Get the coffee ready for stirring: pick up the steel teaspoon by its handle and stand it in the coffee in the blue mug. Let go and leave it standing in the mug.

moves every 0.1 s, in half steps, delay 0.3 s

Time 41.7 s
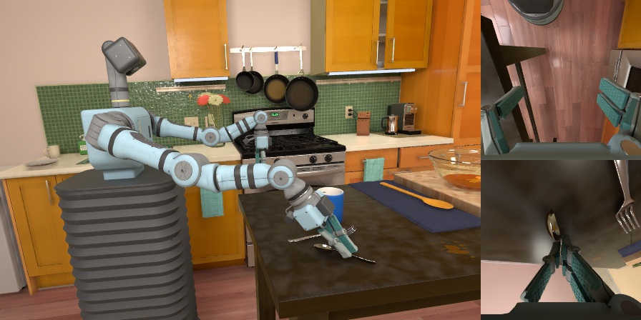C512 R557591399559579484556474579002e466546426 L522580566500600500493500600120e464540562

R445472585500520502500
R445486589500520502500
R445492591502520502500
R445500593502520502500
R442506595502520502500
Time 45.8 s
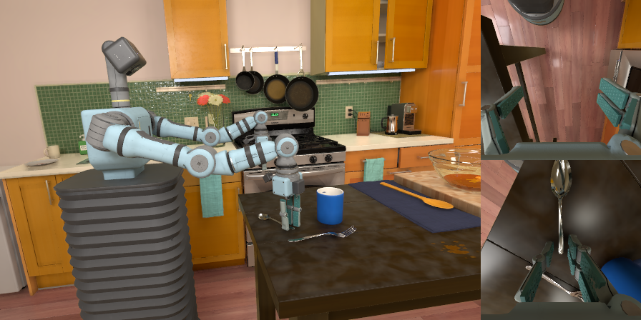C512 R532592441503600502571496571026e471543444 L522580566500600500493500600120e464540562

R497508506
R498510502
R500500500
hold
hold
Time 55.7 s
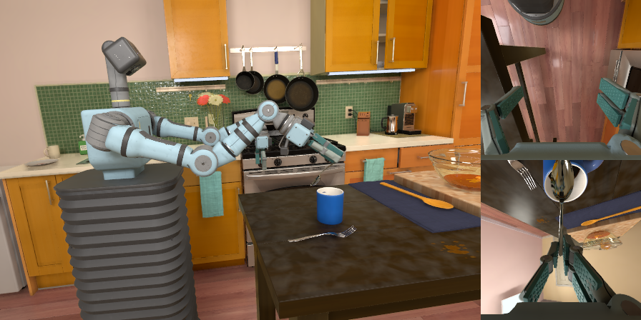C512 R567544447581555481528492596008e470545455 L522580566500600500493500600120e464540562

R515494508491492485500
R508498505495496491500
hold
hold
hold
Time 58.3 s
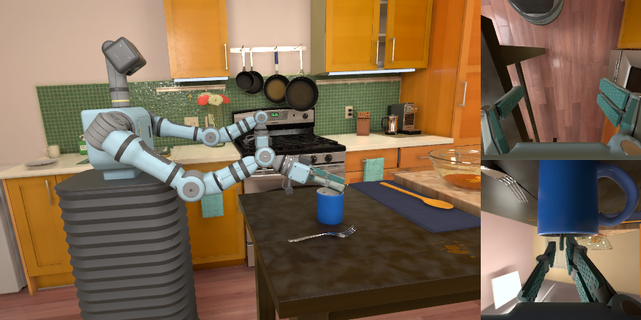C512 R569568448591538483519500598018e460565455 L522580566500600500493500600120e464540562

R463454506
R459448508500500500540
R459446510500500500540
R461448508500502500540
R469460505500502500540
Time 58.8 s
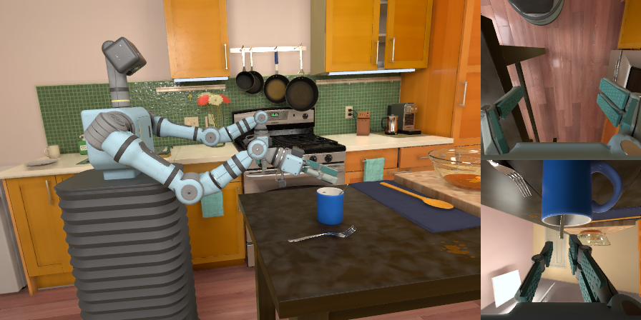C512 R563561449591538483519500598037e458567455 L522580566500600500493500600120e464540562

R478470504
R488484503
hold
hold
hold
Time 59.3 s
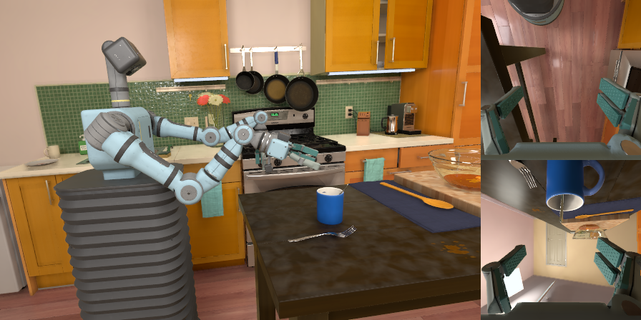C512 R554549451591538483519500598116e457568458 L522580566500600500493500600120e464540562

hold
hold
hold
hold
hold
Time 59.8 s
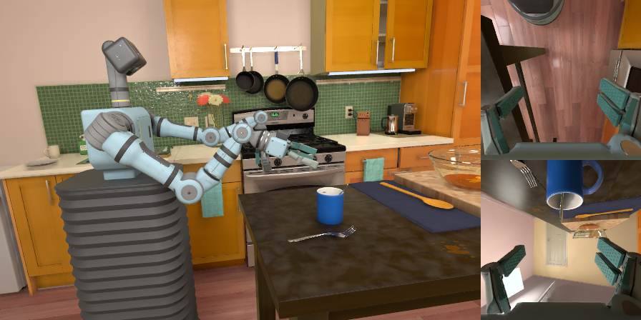C512 R553549451591538482519500598115e457568458 L522580566500600500493500600120e464540562

hold
hold
hold
hold
hold
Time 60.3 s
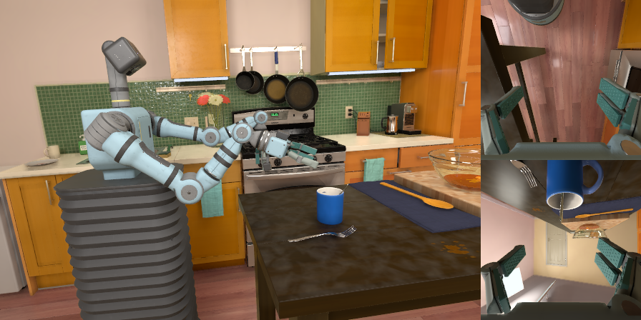C512 R553549451591538482519500598115e457568458 L522580566500600500493500600120e464540562

hold
hold
hold
hold
hold
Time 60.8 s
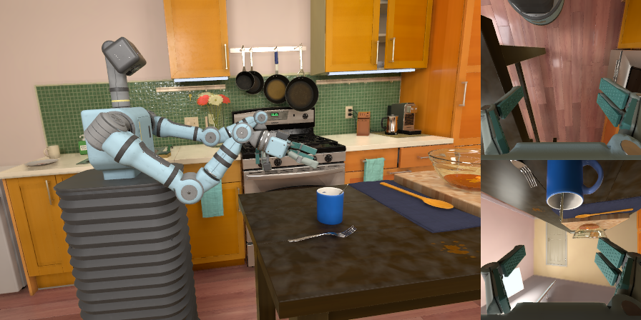C512 R553549451591538482519500598115e457568458 L522580566500600500493500600120e464540562

done
